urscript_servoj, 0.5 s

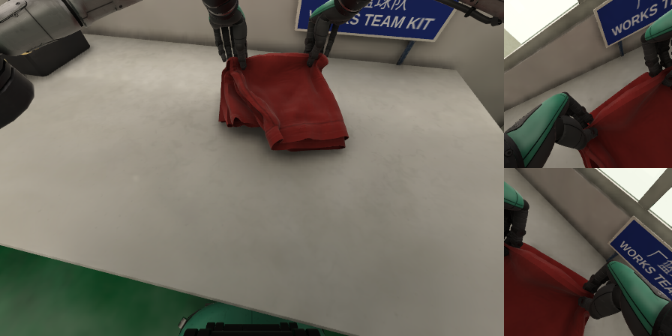R joints 114 32 -92 65 -96 62 -150, 731 -149 904, -6 11 -99, 99 12 -4, 2, tips 17 32 124, 22 49 125, 5 49 125, -13 48 122, -28 49 109. L joints 112 18 -86 66 69 -70 54, 713 25 906, -4 -12 -99, -100 -2 4, 2, tips 18 -34 125, 22 -52 126, 3 -51 125, -13 -48 122, -28 -49 109. Torso joints 130. Base. Head 0 38. Camera 206 0 1151, 58 0 -81, 0 -100 0
servoj([1.9963, 0.5631, -1.5975, 1.1368, -1.6692, 1.0764, -2.6095]) # right
rq_move(250) # right
set_thumb([0.017, 0.032, 0.124]) # right
set_index([0.022, 0.049, 0.125]) # right
set_middle([0.005, 0.049, 0.125]) # right
set_ring([-0.013, 0.048, 0.122]) # right
set_little([-0.028, 0.049, 0.109]) # right
servoj([1.9474, 0.3162, -1.5010, 1.1513, 1.2040, -1.2240, 0.9511]) # left
rq_move(250) # left
set_thumb([0.018, -0.034, 0.125]) # left
set_index([0.022, -0.052, 0.126]) # left
set_middle([0.003, -0.051, 0.125]) # left
set_ring([-0.013, -0.048, 0.122]) # left
set_little([-0.028, -0.049, 0.109]) # left
set_torso([0.130])
set_base([0.000, 0.000, 0.0000])
set_head([-0.0003, 0.6623])

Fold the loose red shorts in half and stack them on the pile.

servoj([1.9830, 0.5335, -1.5956, 1.0846, -1.6597, 1.0722, -2.6347]) # right
rq_move(255) # right
set_thumb([0.020, 0.069, 0.107]) # right
set_index([0.018, 0.029, 0.114]) # right
set_middle([0.005, 0.040, 0.120]) # right
set_ring([-0.013, 0.047, 0.121]) # right
set_little([-0.027, 0.050, 0.109]) # right
servoj([1.9360, 0.3009, -1.5014, 1.1146, 1.2003, -1.2080, 0.9331]) # left
rq_move(255) # left
set_thumb([0.020, -0.071, 0.106]) # left
set_index([0.018, -0.028, 0.114]) # left
set_middle([0.005, -0.043, 0.120]) # left
set_ring([-0.012, -0.048, 0.121]) # left
